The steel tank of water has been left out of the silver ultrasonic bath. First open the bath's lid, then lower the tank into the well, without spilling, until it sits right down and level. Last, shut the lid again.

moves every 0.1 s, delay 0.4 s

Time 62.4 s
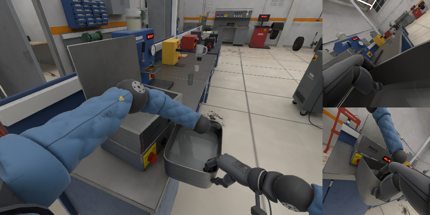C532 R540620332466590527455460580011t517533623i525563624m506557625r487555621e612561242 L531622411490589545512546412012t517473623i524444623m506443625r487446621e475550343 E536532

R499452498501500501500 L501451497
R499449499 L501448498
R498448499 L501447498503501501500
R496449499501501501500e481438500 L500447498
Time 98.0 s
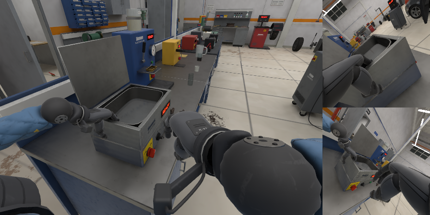C532 R505567317490591541478458588031t515527625i526574625m506575625r485575621e593528260 L446602368508599515454517413047t515481624i527416627m506420627r484418623e371568290 E536532

hold
hold
hold
hold
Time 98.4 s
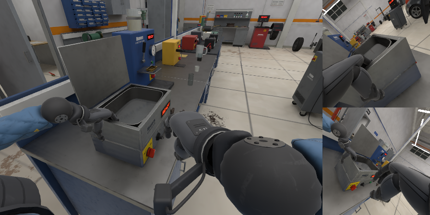C532 R505567316490591541478458588031t515527625i526574625m506575625r485575621e593528260 L446602368508599514455516412054t514490623i526420627m506420628r484419623e371568290 E536532

hold
hold
hold
hold
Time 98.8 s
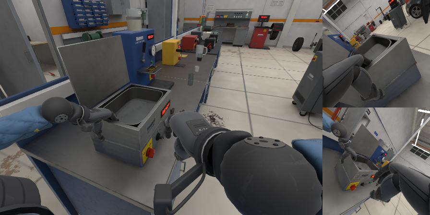C532 R505567316490591541478458588031t515527625i526574625m506575625r485575621e594528260 L446602368508599514455516412052t514489623i526420627m506421628r484419623e371568290 E536532

hold
hold
hold
hold
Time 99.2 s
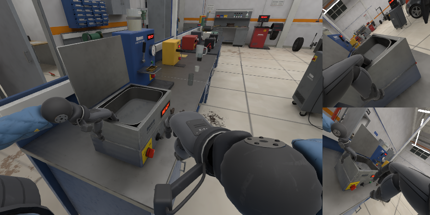C532 R505567316490591541478458588031t515527625i526574625m506575625r485575621e594528260 L446602368508599514455516412052t514489623i526421627m506421628r484419623e371568290 E536532

hold
hold
hold
hold
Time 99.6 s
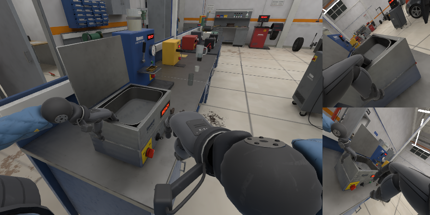C532 R505567316490591541478458588031t515527625i526574625m506575625r485575621e594528260 L446602368508599514455516412052t514489623i526421627m506421628r484419623e371568290 E536532

hold
hold
hold
hold
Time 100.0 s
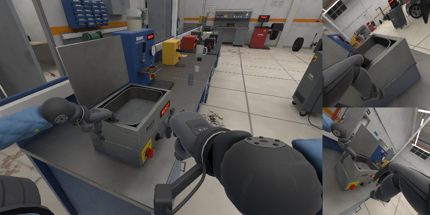C532 R505567316490591541478458588031t515527625i526574625m506575625r485575621e594528260 L446602368508599514455516412052t514489623i526422627m506421628r484419623e372568290 E536532

hold
hold
hold
hold
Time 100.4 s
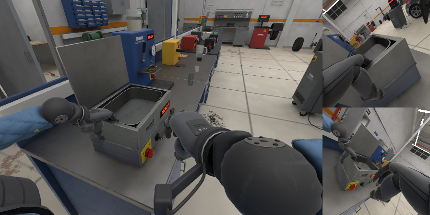C532 R505567316490591541478458588031t515527625i526574625m506575625r485575621e594528260 L446602368508599514455516412051t514489623i526422627m506421628r484419623e372568290 E536532

hold
hold
hold
hold
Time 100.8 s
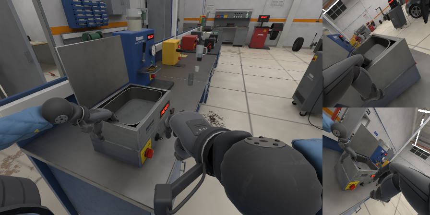C532 R505567316490591541478458588031t515527625i526574625m506575625r485575621e594528260 L446602368508599514455516412051t514489623i526422627m506421628r484419623e372568290 E536532

hold
hold
hold
hold
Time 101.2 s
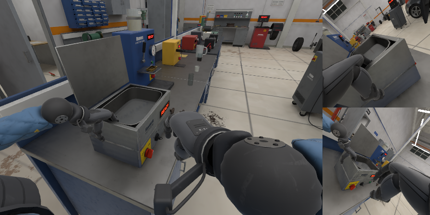C532 R505567316490591541478458588031t515527625i526574625m506575625r485575621e594528260 L446602368508599514455516412051t514489623i526422627m506421628r484419623e371568290 E536532

hold
hold
hold
hold
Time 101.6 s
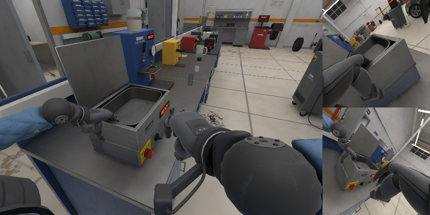C532 R505567316490591541478458588031t515527625i526574625m506575625r485575621e594528260 L446602368508599514455516412051t514489623i526423627m506421628r484419623e371568290 E536532

hold
hold
hold
hold
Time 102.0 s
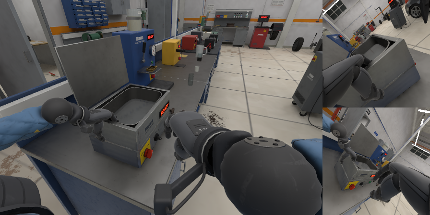C532 R505567316490591541478458588031t515527625i526574625m506575625r485575621e594528260 L446602368508599514455516412051t514489623i526423627m506421628r484419623e371568290 E536532

hold
hold
hold
hold
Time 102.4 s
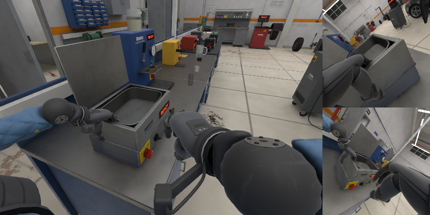C532 R505567316490591541478458588031t515527625i526574625m506575625r485575621e594528260 L446602368508599514454516412051t514489623i526423627m506421628r484419623e371568290 E536532

hold
hold
hold
hold
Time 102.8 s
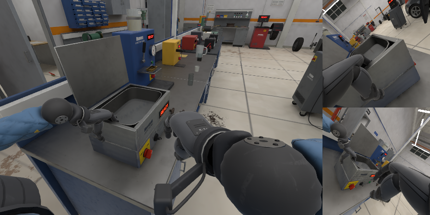C532 R505567317490591541478458588031t515527625i526574625m506575625r485575621e594528260 L446603368508599514454516412051t514489623i526424627m506421628r484419623e371568290 E536532

hold
hold
hold
hold
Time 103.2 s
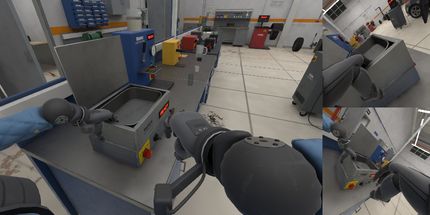C532 R505567317490591541478458588031t515527625i526574625m506575625r485575621e594528260 L446603367508599514454516412050t514489623i526424627m506421628r484419623e371568290 E536532

hold
hold
hold
hold
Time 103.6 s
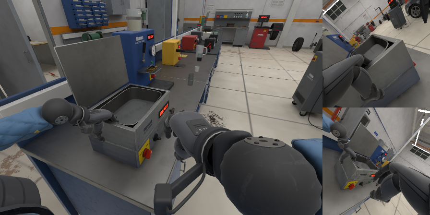C532 R505567317490591541478458588031t515527625i526574625m506575625r485575621e594528260 L446603367508599514454516412050t514489623i526424627m506421628r484419623e371568290 E536532

hold
hold
hold
hold
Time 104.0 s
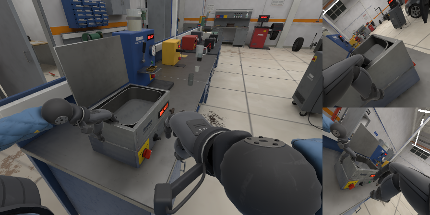C532 R505567317490591541478458588031t515527625i526574625m506575625r485575621e594528260 L446603367508599514454516412050t514489623i526424627m506421628r484419623e371568290 E536532

hold
hold
hold
hold
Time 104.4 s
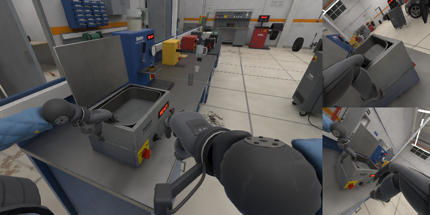C532 R505567317490591541478458588031t515527625i526574625m506575625r485575621e594528260 L446603367508599514454516413050t514489623i526424627m506421628r484419623e371568290 E536532

hold
hold
hold
L500499498
